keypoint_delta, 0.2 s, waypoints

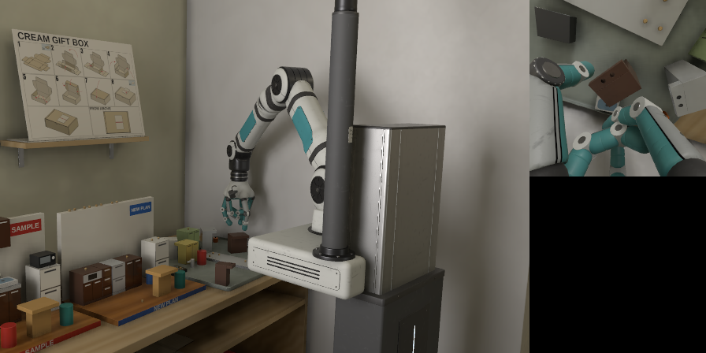R -79 426 1857, 1 100 0, -42 0 91, 65, tips 0 -56 147, -14 4 121, 19 27 146, -19 26 147, 20 7 92. Base. Camera 534, 0 14 99, 100 -3 0

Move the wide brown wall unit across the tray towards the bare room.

R500503500498500504502500495t500500500i498501498m500500500r500500500l500500501 B500500500
